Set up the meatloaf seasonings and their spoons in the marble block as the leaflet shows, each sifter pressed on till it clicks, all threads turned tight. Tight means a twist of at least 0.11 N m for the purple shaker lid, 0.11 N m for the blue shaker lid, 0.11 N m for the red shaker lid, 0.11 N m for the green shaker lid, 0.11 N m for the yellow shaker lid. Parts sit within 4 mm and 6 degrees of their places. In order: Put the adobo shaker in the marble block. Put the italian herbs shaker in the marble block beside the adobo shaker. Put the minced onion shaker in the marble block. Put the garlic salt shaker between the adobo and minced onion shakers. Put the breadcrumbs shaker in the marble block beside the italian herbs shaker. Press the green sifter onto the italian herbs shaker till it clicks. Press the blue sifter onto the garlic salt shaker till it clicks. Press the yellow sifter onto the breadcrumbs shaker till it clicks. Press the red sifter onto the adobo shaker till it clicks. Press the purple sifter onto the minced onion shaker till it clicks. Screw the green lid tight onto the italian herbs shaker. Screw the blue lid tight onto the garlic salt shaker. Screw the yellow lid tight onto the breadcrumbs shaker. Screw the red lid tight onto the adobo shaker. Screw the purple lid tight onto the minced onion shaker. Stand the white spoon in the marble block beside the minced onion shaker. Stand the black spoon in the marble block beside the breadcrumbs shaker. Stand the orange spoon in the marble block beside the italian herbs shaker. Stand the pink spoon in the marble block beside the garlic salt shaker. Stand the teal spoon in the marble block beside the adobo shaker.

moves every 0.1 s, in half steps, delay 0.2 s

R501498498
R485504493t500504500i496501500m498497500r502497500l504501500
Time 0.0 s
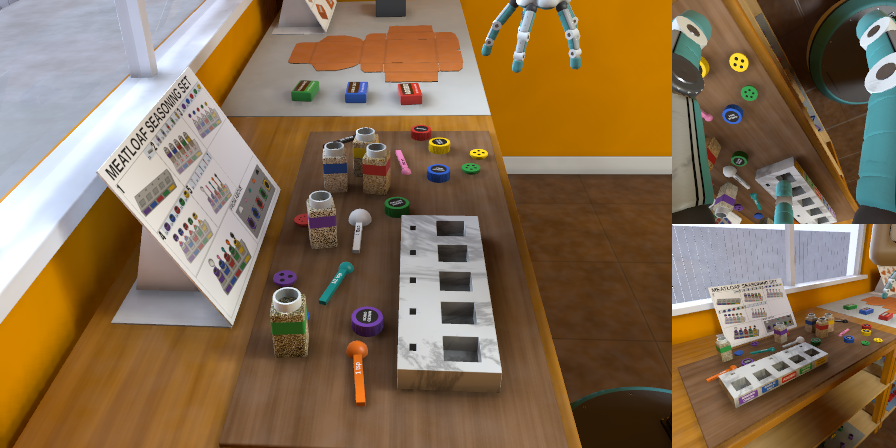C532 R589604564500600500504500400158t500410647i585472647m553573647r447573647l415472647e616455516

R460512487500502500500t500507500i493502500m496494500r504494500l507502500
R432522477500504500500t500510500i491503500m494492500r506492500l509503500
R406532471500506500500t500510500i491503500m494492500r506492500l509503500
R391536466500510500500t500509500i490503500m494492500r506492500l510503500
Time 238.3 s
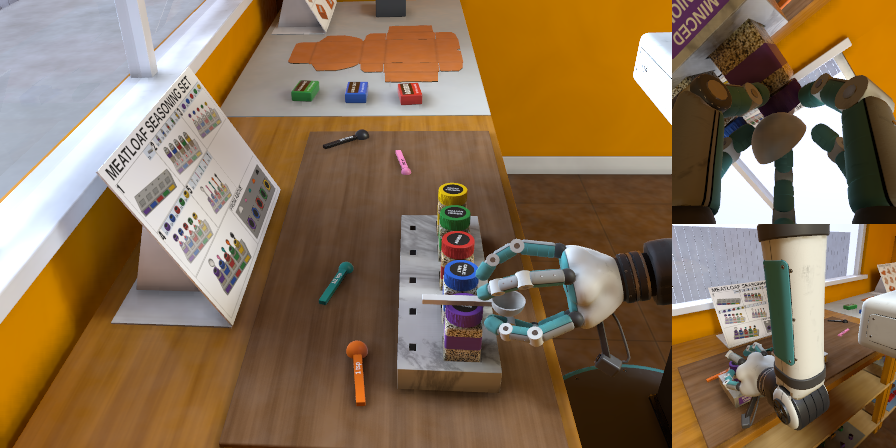C532 R543634414404525510475403504049t500468648i530490647m519526648r481526647l470490646e606516414

Rt500505501
Rt500505501m498497500r502497500
Rt500505500m498497500r502497500
Rt500507499r502497500
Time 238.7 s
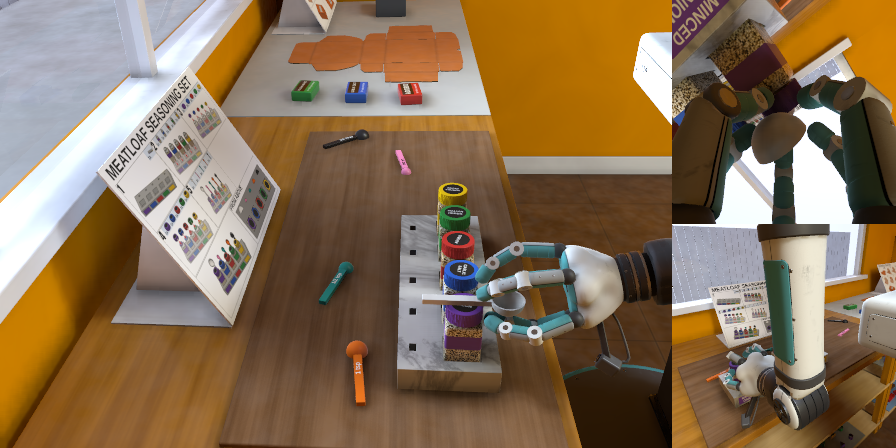C532 R543634414404525510475403504040t500474650i529491647m517524649r483523648l471490646e606516414

Rt500508498m498497500r502497500
Rt500508498m498497500r502497500
Rt500507498m498497500r502497500
Rm498497500r502497500
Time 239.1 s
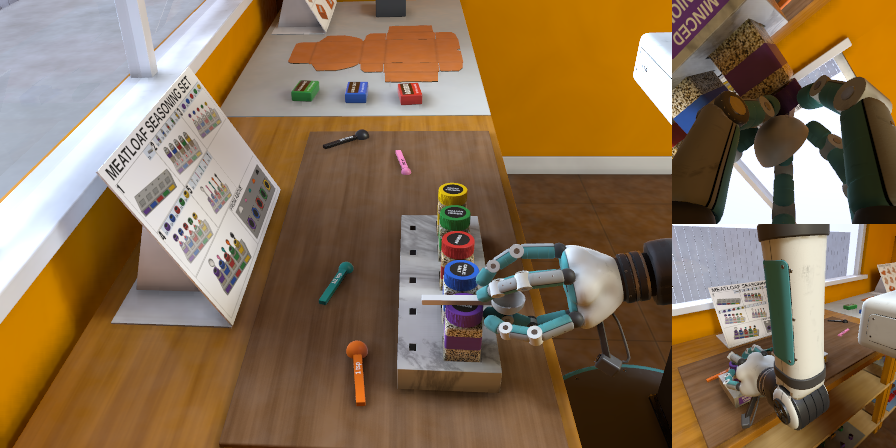C532 R543634414404525510475403504029t500483648i529491647m515520649r485520648l471490646e606516414

Rt500503499m498497500r502497500
Rm498497500r502497500
Rm498497500r502497500
Rm498497500r502497500
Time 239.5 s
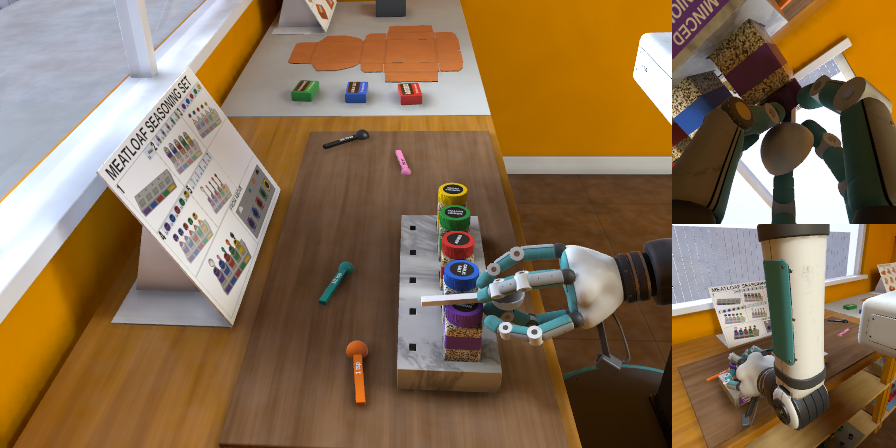C532 R543634414404525510475403504020t500488647i529491647m512517649r488517648l471490646e606516414

Rm498497499r502497500
Rm497496499r502497500
Rm497496499r503498500
hold
Rm496495498r504498499
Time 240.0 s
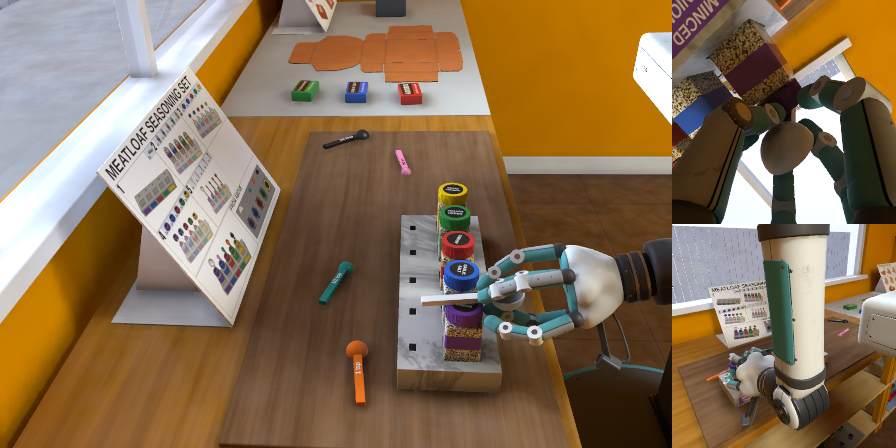C532 R543634414404525510475403504016t500487647i529491647m511514649r489514649l471490646e606516414

Rr504497499
Rt500502499
Rt500503499
hold
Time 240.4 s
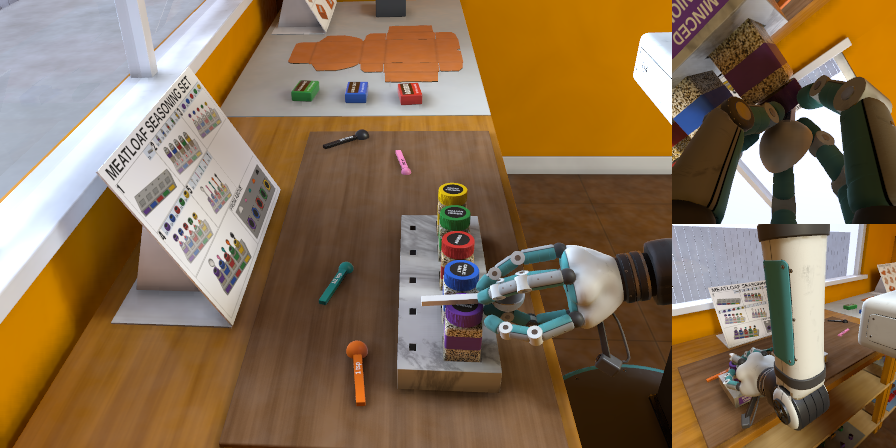C532 R543633414404525510475403504015t500487647i529491647m510513649r490513650l471490646e606516414

hold
R499496502
R499488502
R501484503
R501482503
R501486503t500500499
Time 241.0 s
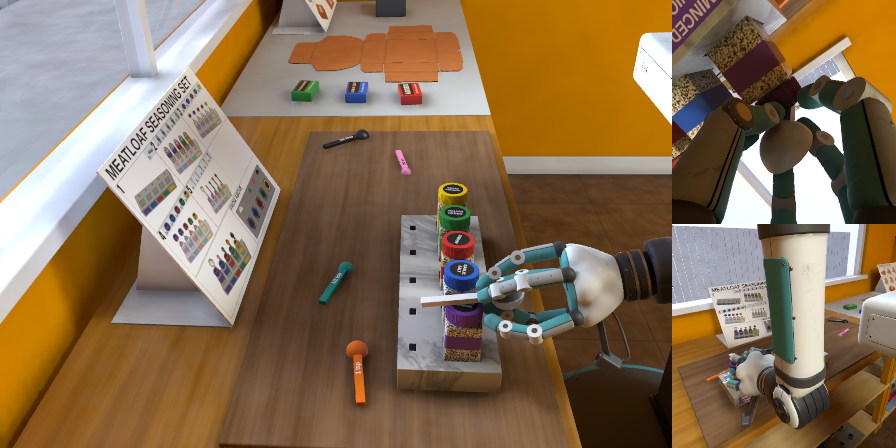C532 R543632414404525510475403504014t500488647i529491647m510512649r490513650l471490646e607514415

Rr502498499
Rm498497499r502498499
hold
Rm499499499r500501500
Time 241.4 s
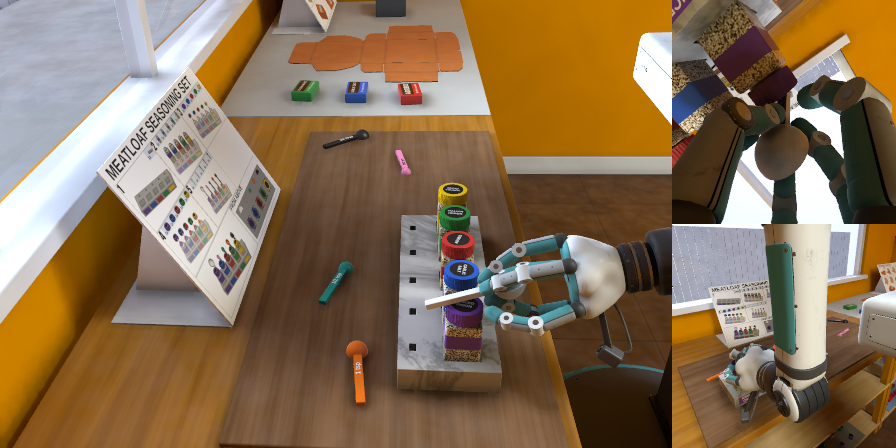C532 R543630414404525510475403504010t500488646i529491647m508510648r493512649l471490646e607513416

Rt500506499m495494496r504493496
hold
Rt500506499
Rt500506499r504494496
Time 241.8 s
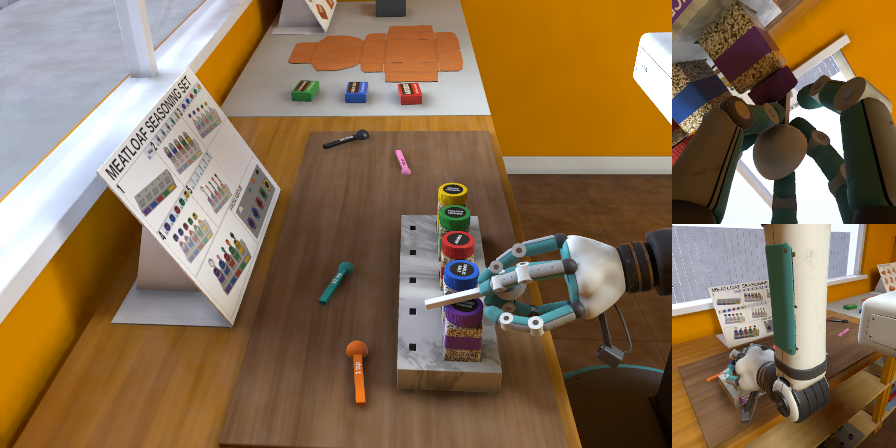C532 R543630414404525510475403504007t500489647i529491647m507509647r493510648l471490646e607513416

hold
Rt500506498
hold
hold
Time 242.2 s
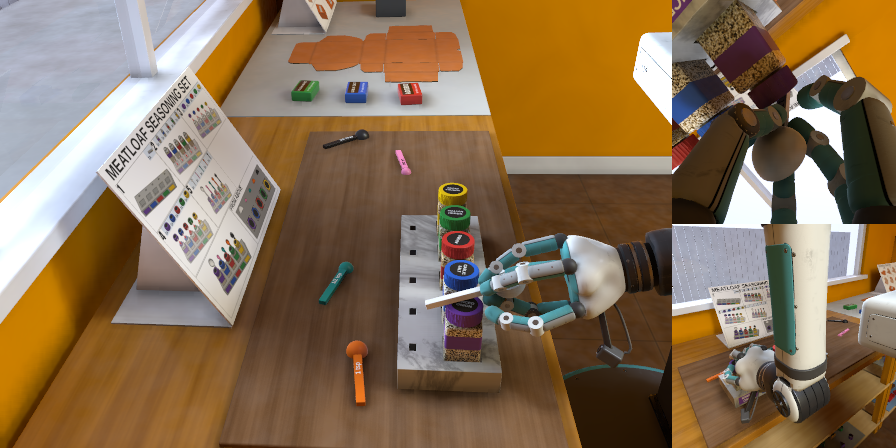C532 R543630414404525510475403504006t500491648i529491647m507509647r492511648l471490646e607513416

hold
R496482505491498489500
R492464510480494477500
R486456516474494466500
